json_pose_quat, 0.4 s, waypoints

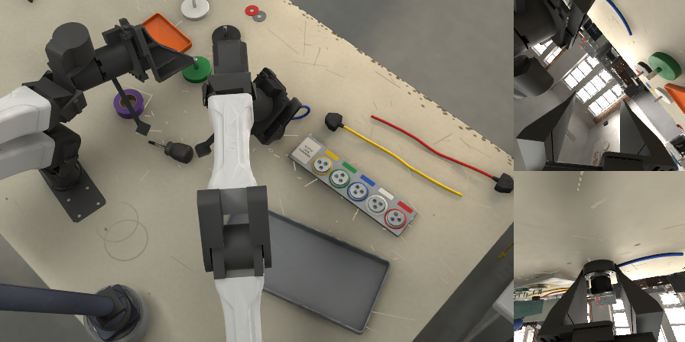R 423 138 14, 62 -1 -78, 2 100 0, 49. L 343 298 127, 99 -9 -10, 2 80 -60, 75. Camera 64 -371 1068, 24 38 -89, 80 -60 -4
{"right": {"position": [0.423, 0.138, 0.014], "rotation": [0.331, 0.009, 0.944, -0.002], "gripper": 0.049}, "left": {"position": [0.343, 0.298, 0.127], "rotation": [0.626, -0.202, 0.713, -0.242], "gripper": 0.075}}

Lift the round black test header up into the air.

{"right": {"position": [0.408, 0.120, 0.033], "rotation": [0.307, -0.002, 0.951, -0.025], "gripper": 0.039}, "left": {"position": [0.337, 0.269, 0.143], "rotation": [0.587, -0.143, 0.750, -0.268], "gripper": 0.060}}
